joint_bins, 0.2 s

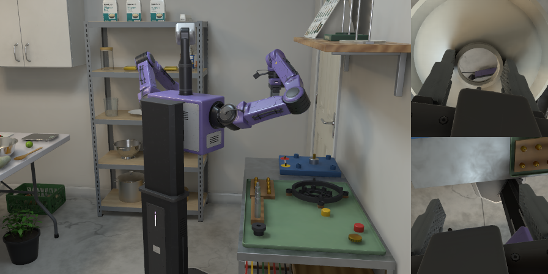R joints 152 73 67 120 65 147 -135, 346 -295 359, 0 0 -100, -81 -59 0, 94. L joints 155 35 -12 96 -22 -50 31, 508 487 144, 16 7 -98, 39 -92 0, 59. Torso joints 758. Base. Camera -1382 -1255 705, 76 60 -25, 62 -78 0

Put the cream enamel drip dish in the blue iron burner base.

128 128 128 128 128 128 128 255 127 128 128 127 128 128 128 132 128 128 128 112
